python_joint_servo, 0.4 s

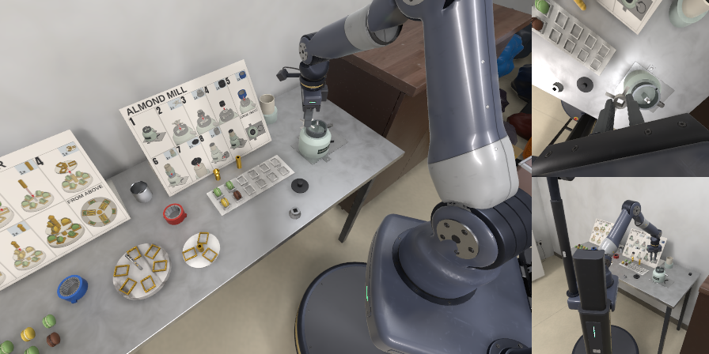R joints 47 47 78 0 55 -62, 403 -367 182, 0 1 -100, 26 -97 -1, 23. Torso joints 575. Base. Camera 319 297 747, 20 -58 -79, -96 -29 -2
arm.servo_j([0.821, 0.813, 1.364, 0.004, 0.968, -1.089])
arm.gripper.move(0.023)
torso.move(0.575)
base.move(0.000, 0.000, 0.000)

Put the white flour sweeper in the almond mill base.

arm.servo_j([0.932, 0.905, 1.228, -0.004, 1.016, -1.105])
arm.gripper.move(0.017)
